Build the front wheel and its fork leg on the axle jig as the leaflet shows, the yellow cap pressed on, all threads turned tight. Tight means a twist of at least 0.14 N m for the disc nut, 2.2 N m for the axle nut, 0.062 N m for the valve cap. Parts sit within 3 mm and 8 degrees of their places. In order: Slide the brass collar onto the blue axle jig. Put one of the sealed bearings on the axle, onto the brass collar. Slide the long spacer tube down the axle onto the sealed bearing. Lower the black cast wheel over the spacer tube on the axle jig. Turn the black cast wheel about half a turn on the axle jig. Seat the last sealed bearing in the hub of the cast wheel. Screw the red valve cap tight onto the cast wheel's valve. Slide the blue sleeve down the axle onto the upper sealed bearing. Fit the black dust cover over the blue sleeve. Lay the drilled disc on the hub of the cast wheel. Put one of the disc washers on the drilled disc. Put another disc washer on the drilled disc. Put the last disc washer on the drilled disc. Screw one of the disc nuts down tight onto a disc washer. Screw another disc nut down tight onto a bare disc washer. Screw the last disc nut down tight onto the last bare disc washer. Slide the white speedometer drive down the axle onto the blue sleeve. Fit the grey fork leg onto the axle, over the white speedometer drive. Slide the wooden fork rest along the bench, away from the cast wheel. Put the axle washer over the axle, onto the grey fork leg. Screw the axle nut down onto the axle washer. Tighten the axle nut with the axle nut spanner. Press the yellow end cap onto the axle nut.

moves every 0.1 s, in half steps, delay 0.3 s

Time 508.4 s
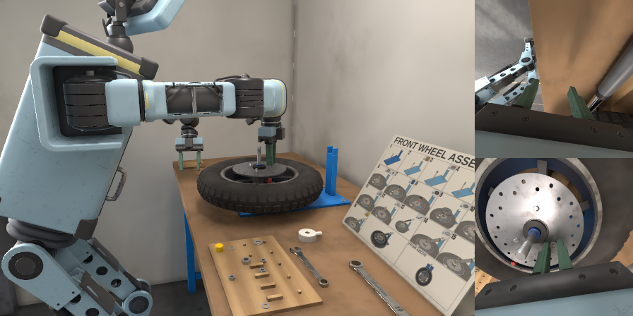C514 R526577532502600498543501590014e503516459 L450598586502591459600500507057e379518627

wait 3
R502500499498500501510
R500500500498500501507
R500500500500500500500
R500500500
hold
hold
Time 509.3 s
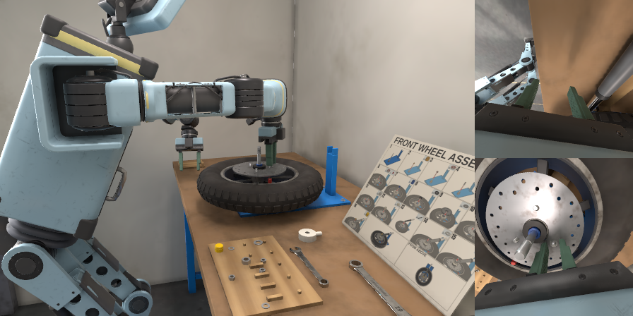C514 R526577532501600498543502590021e503517459 L450598586502591459600500507057e379518627

R499488498
R499478489500502500500
R496474468500508500500
R492478443500514500500
R491490419501522502500
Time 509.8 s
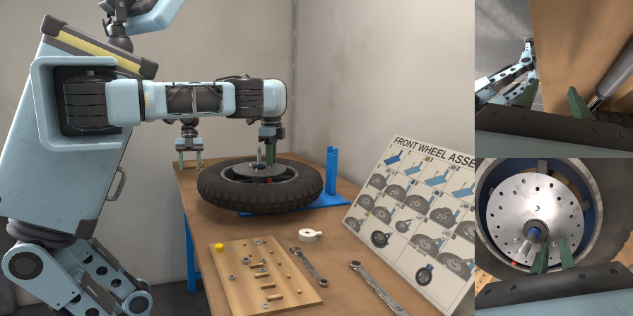C514 R526576532502600498543501590021e503516459 L450598586502591459600500507057e379518627

R488504402501526502500e526492396
R486512394501526502500
R486512392501526502500
R486512392499528503500
